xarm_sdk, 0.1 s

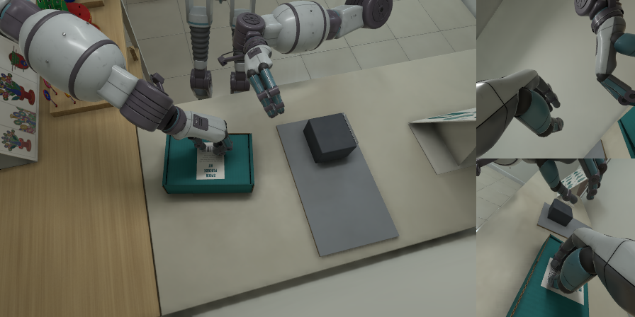R 624 11 914, -1 0 -100, -3 100 0, 19, tips 20 38 153, 30 77 155, 6 78 154. L 576 171 1038, 78 44 -44, -54 11 -84, 25, tips 21 -36 153, 30 -81 155, 6 -81 154. Base. Camera 977 75 1633, -40 2 -92, -4 100 4
right.set_servo_cartesian([624.5, 10.7, 913.7, -179.8, -0.4, -178.5])
right.set_gripper_position(133)
right.move_thumb(20.5, 38.4, 153.5)
right.move_index(29.7, 77.0, 154.6)
right.move_middle(6.0, 77.9, 154.4)
left.set_servo_cartesian([575.9, 170.8, 1037.8, -117.8, 19.1, -70.1])
left.set_gripper_position(176)
left.move_thumb(20.7, -35.7, 153.1)
left.move_index(29.5, -80.6, 154.9)
left.move_middle(5.7, -80.9, 154.2)
base.move(0.0, 0.0, 0.0)

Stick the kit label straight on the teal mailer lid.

right.set_servo_cartesian([624.5, 9.7, 931.2, -179.9, -0.5, -178.4])
right.set_gripper_position(134)
right.move_thumb(20.9, 38.3, 153.6)
right.move_index(29.7, 77.9, 154.6)
right.move_middle(6.0, 78.4, 154.4)
left.set_servo_cartesian([576.3, 170.8, 1037.5, -117.9, 19.1, -70.2])
left.set_gripper_position(175)
left.move_thumb(20.2, -36.3, 152.7)
left.move_index(29.5, -80.8, 154.4)
left.move_middle(5.7, -80.2, 154.2)
base.move(-0.2, 0.0, 0.0)
